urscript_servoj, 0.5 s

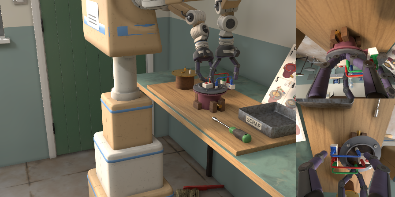R joints 96 11 -117 89 -64 6 -12, 398 -149 148, 0 0 -100, -100 1 0, 97, tips 0 -57 146, 0 56 146. L joints 78 3 -107 72 -40 13 -33, 364 -62 122, -14 -55 -82, 97 -26 1, 0, tips 0 6 144, 0 -4 145. Torso joints 626. Base. Camera -451 -1400 591, 35 87 -34, 93 -37 -1
servoj([1.6836, 0.1996, -2.0465, 1.5592, -1.1189, 0.1036, -0.2009]) # right
rq_move(59) # right
set_thumb([0.000, -0.057, 0.146]) # right
set_index([0.000, 0.056, 0.146]) # right
servoj([1.3643, 0.0537, -1.8709, 1.2619, -0.7067, 0.2343, -0.5815]) # left
rq_move(255) # left
set_thumb([0.000, 0.006, 0.144]) # left
set_index([0.000, -0.004, 0.145]) # left
set_torso([0.626])
set_base([0.000, 0.000, 0.0000])

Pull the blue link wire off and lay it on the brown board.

servoj([1.6598, 0.1981, -2.0585, 1.5393, -1.0992, 0.0975, -0.2338]) # right
rq_move(86) # right
set_thumb([0.000, -0.051, 0.146]) # right
set_index([0.000, 0.048, 0.146]) # right
servoj([1.3534, 0.0421, -1.8781, 1.2457, -0.7049, 0.2354, -0.5842]) # left
set_thumb([0.000, -0.016, 0.132]) # left
set_index([0.000, 0.030, 0.122]) # left
set_base([0.000, 0.000, -0.0001])
